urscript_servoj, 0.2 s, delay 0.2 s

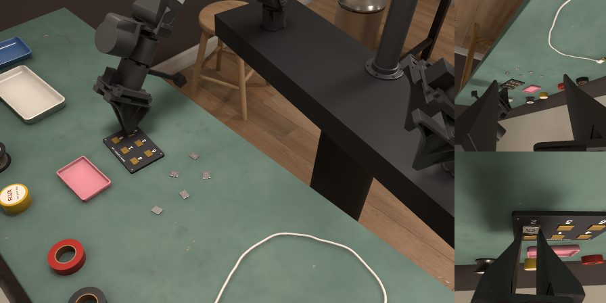R joints 17 33 99 10 91 11, 540 -153 21, 59 15 -79, -13 99 10, 17. L joints -17 -32 120 72 60 -50, 247 300 201, 44 -39 -81, 62 78 -4, 75. Camera 722 545 667, -36 -59 -72, -85 53 -1
servoj([0.2882, 0.5790, 1.7292, 0.1740, 1.5908, 0.1837]) # right
rq_move(196) # right
servoj([-0.3051, -0.5571, 2.0876, 1.2583, 1.0448, -0.8689]) # left
rq_move(0) # left

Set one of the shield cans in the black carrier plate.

servoj([0.2962, 0.5834, 1.7232, 0.1741, 1.5964, 0.1850]) # right
rq_move(204) # right
